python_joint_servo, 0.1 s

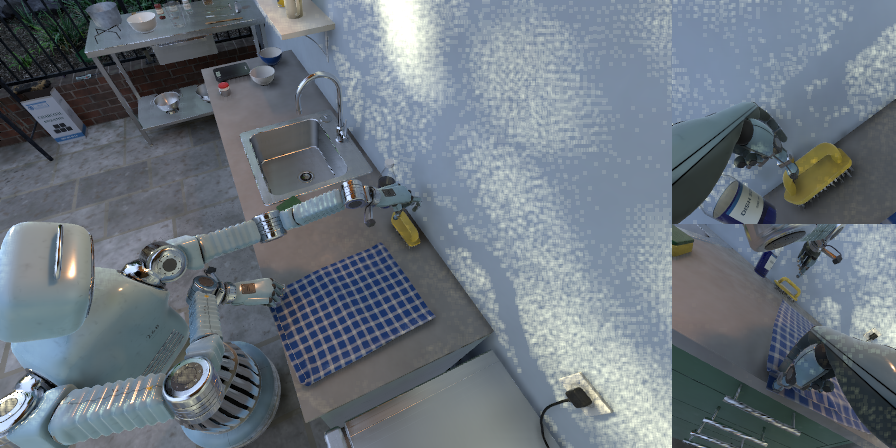R joints 105 -7 -92 111 36 -83 112, 263 293 931, 1 0 -100, 77 64 0, 1, tips 16 71 127, 16 107 128, 7 69 81, -9 63 71, -21 61 62. L joints 36 60 19 61 24 -59 16, 586 702 1049, 13 12 -98, -73 -66 -18, 26, tips 17 -54 128, 16 -124 128, 7 -68 82, -9 -63 72, -20 -61 63. Torso joints 399. Camera 647 8 1885, -25 54 -80, 92 38 -3
right.servo_j([1.825, -0.118, -1.607, 1.939, 0.622, -1.456, 1.946])
right.gripper.move(0.001)
right.move_thumb(0.016, 0.071, 0.127)
right.move_index(0.016, 0.107, 0.128)
right.move_middle(0.007, 0.069, 0.081)
right.move_ring(-0.009, 0.063, 0.071)
right.move_little(-0.021, 0.061, 0.062)
left.servo_j([0.625, 1.048, 0.324, 1.070, 0.426, -1.034, 0.285])
left.gripper.move(0.026)
left.move_thumb(0.017, -0.054, 0.128)
left.move_index(0.016, -0.124, 0.128)
left.move_middle(0.007, -0.068, 0.082)
left.move_ring(-0.009, -0.063, 0.072)
left.move_little(-0.020, -0.061, 0.063)
torso.move(0.399)

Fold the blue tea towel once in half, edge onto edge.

right.servo_j([1.823, -0.087, -1.621, 1.988, 0.595, -1.423, 1.928])
right.gripper.move(0.000)
right.move_thumb(0.016, 0.073, 0.127)
right.move_index(0.016, 0.105, 0.128)
right.move_middle(0.007, 0.068, 0.082)
right.move_ring(-0.010, 0.063, 0.071)
right.move_little(-0.020, 0.060, 0.062)
left.move_thumb(0.016, -0.053, 0.128)
left.move_middle(0.007, -0.069, 0.081)
left.move_ring(-0.009, -0.063, 0.071)
left.move_little(-0.020, -0.061, 0.062)
